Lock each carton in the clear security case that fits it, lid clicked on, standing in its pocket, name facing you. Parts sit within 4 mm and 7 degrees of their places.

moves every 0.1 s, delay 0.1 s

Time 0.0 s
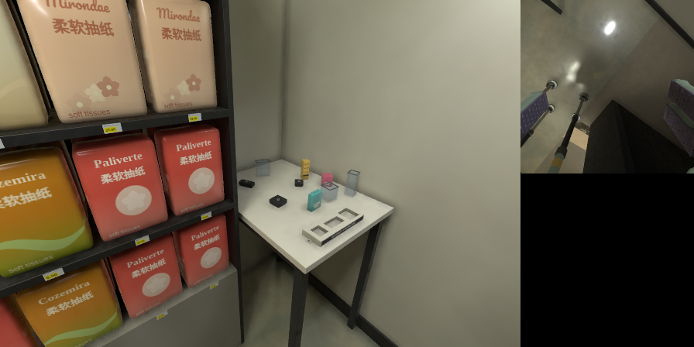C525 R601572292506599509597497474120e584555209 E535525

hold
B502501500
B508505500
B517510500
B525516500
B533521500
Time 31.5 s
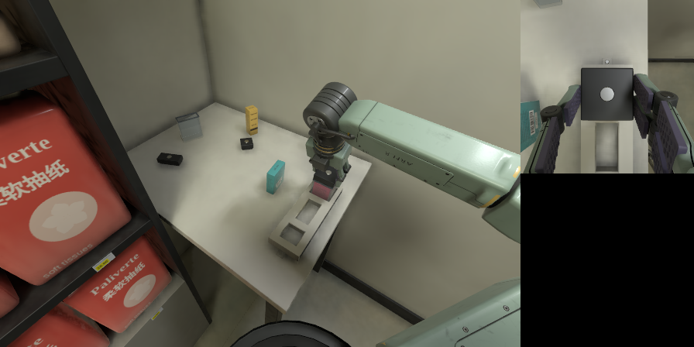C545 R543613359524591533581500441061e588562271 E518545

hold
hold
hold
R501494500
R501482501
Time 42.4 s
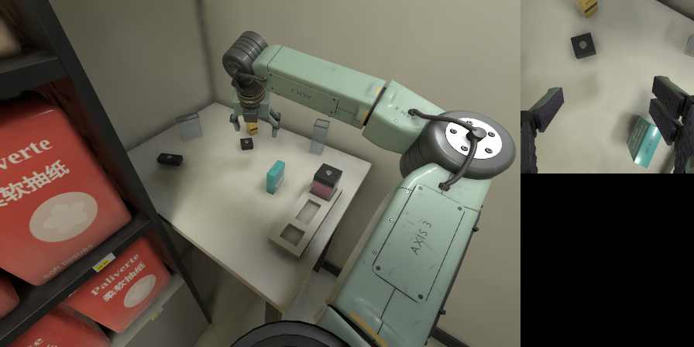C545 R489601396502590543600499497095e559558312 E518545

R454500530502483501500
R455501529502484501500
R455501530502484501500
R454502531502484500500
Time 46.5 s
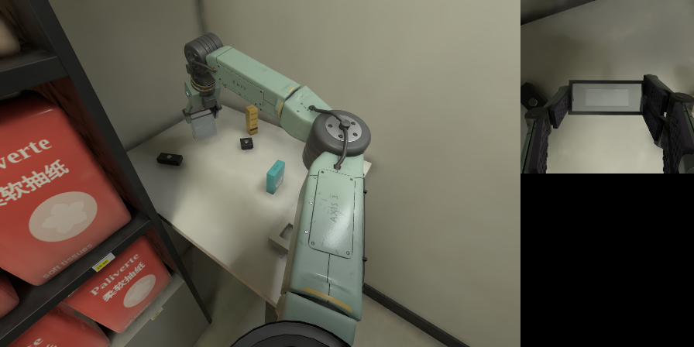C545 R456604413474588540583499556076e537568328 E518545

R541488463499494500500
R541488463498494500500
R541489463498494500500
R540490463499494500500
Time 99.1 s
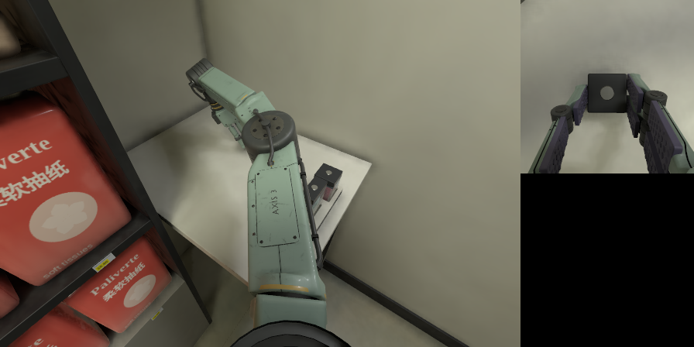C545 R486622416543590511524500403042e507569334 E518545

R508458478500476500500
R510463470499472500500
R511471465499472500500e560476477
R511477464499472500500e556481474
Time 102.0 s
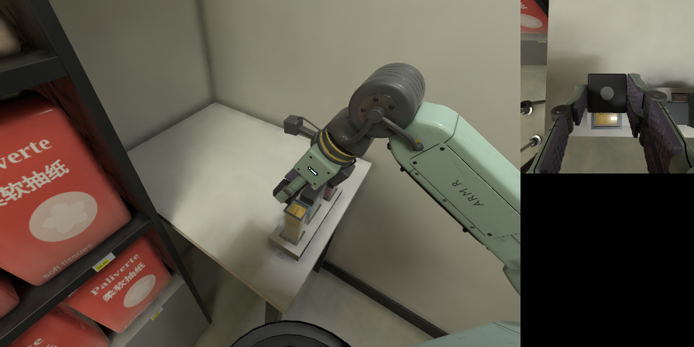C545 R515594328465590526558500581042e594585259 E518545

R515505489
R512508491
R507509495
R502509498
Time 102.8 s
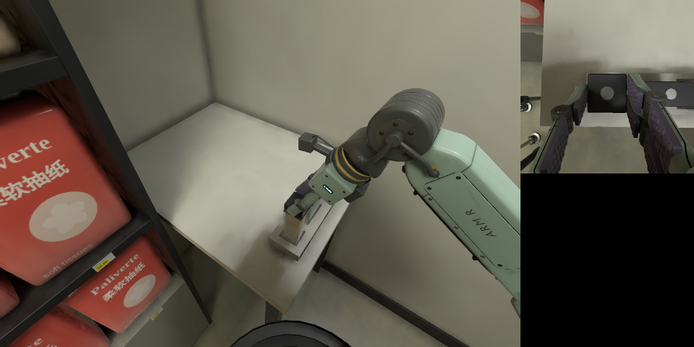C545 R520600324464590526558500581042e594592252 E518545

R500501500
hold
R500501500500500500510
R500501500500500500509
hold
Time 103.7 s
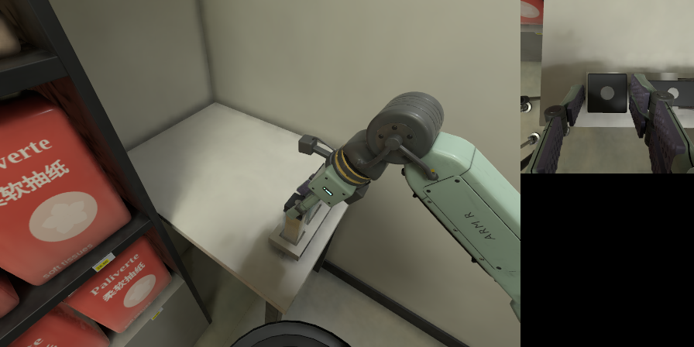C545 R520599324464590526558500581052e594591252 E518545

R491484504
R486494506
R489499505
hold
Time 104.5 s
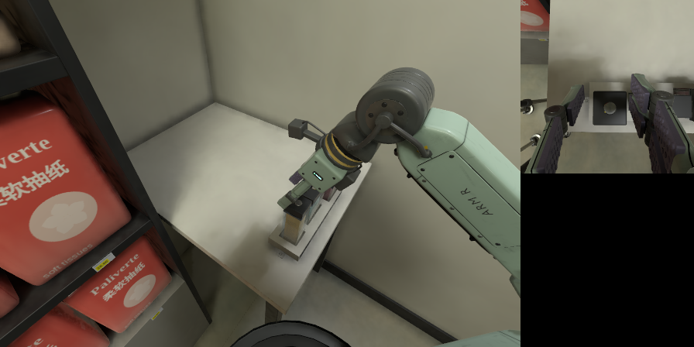C545 R516594326464590526558500581050e594586257 E518545

R500500500500500500460
R500500500500500500460
R500500500500500500464
hold
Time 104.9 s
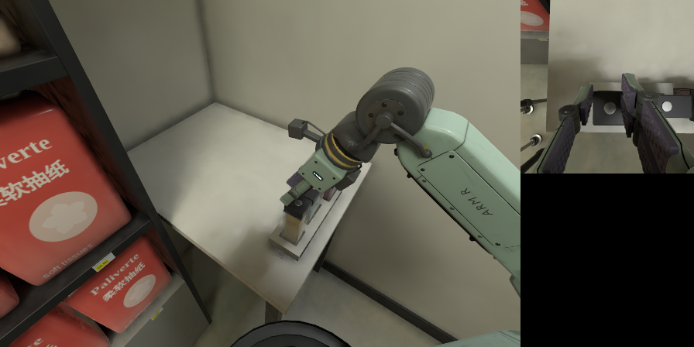C545 R516594326464590526558500581018e594586257 E518545

hold
hold
hold
hold
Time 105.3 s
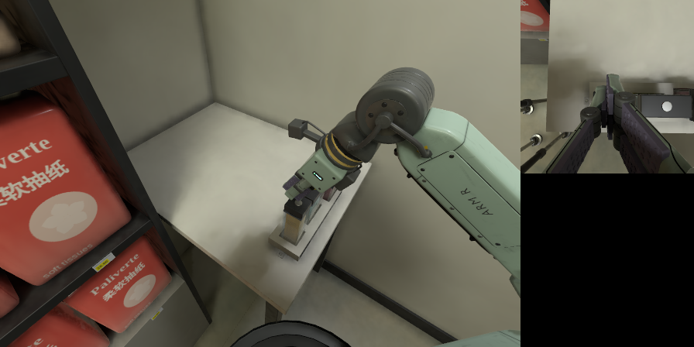C545 R516594326464590526558500581000e594586257 E518545

R500502500
R500506500
R500507500
R500505500
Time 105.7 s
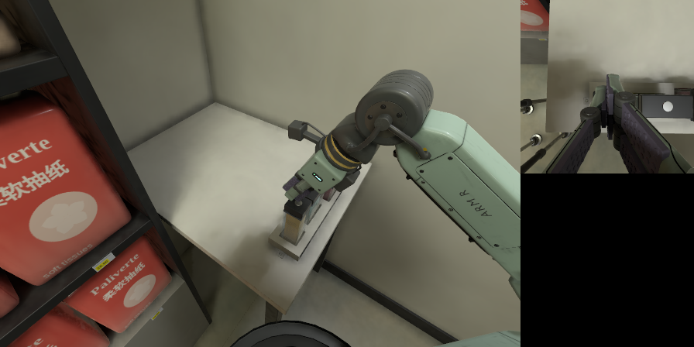C545 R516596326464590526558500581000e594587257 E518545

hold
R500503500
hold
hold
R500506500
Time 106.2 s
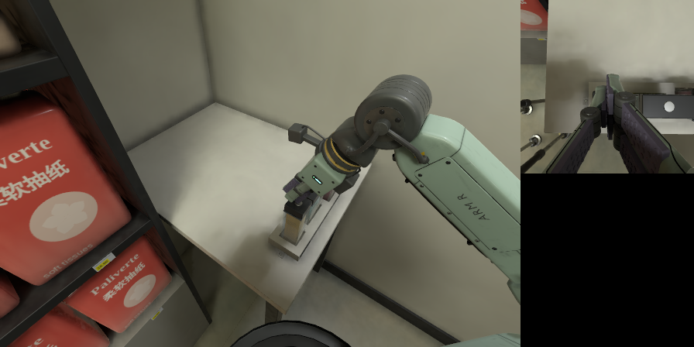C545 R516596326464590526559500581000e594587257 E518545

R499510500
R499513500
R499515500
R500516500
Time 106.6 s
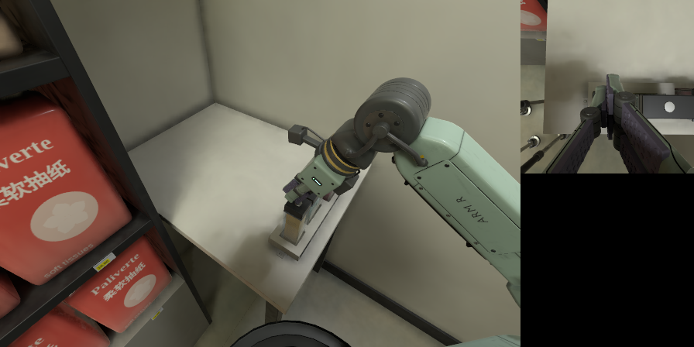C545 R516597327464589527559499581000e594588257 E518545

R500515500498499500500
R499511500
R499507500
R499505500
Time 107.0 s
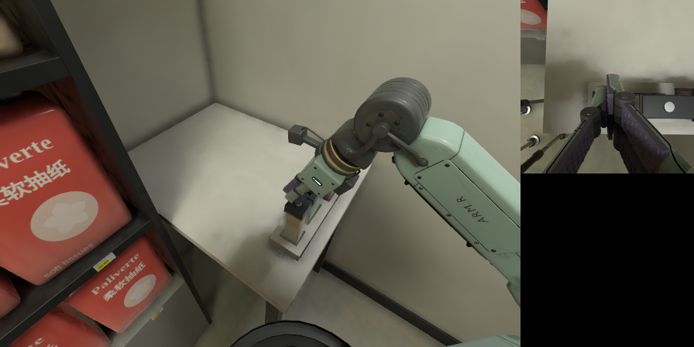C545 R516596326465590526558499581000e594588257 E518545

R500503500
R500502500
hold
hold
R499492501500500500540
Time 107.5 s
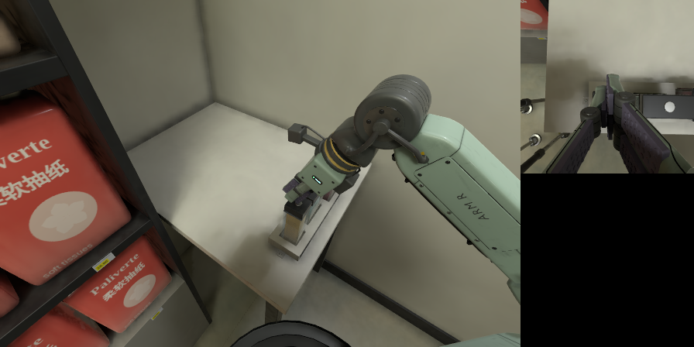C545 R516596326464590526558500581000e594587257 E518545

R497480502500500500540
R491467506499500500540
R486460510499500500540
R483457512499500499540
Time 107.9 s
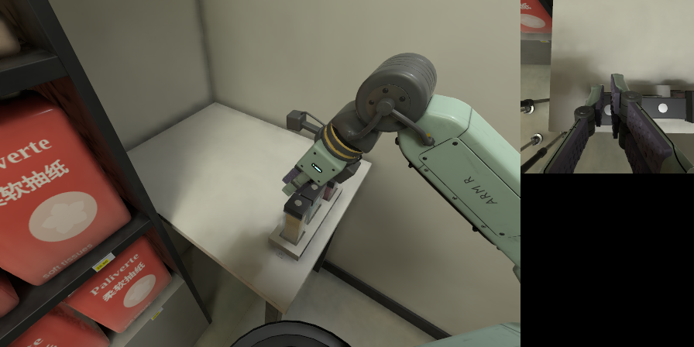C545 R513587328465590525558500581016e592577263 E518545

R483458512500500499540
R486468509500500500540
R491480506500500500532
R496491503
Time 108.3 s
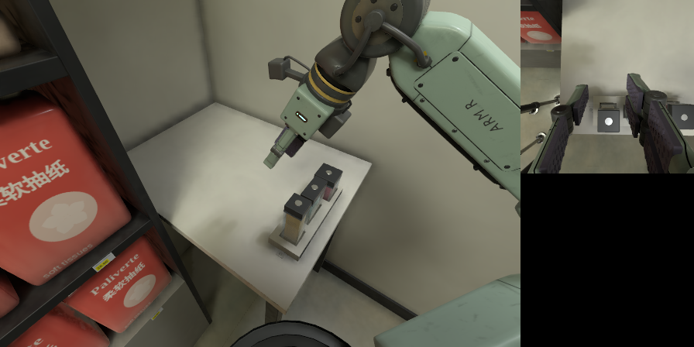C545 R507571332466591524558500581052e588564271 E518545

hold
hold
hold
hold
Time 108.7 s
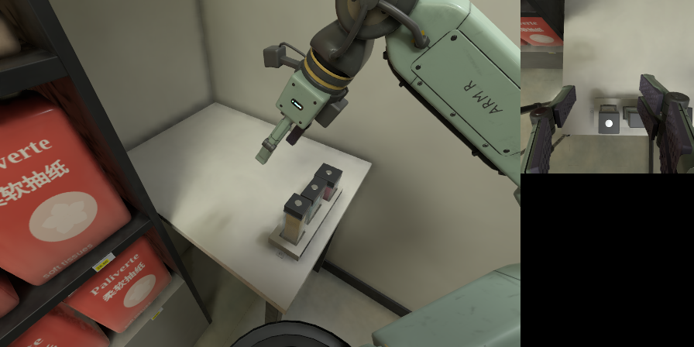C545 R506570333466591524558500581070e588563272 E518545

hold
hold
hold
hold
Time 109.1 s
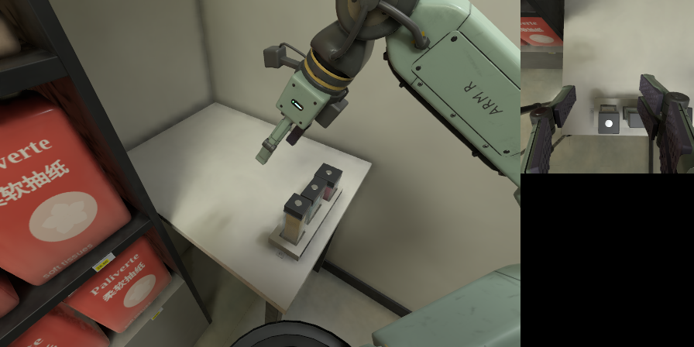C545 R507570333466591524558500581070e588563272 E518545

hold
hold
hold
hold
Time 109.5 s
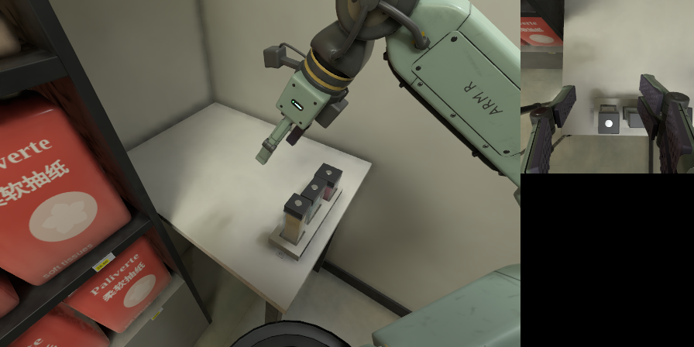C545 R507570333466591524558500581070e588563272 E518545

done
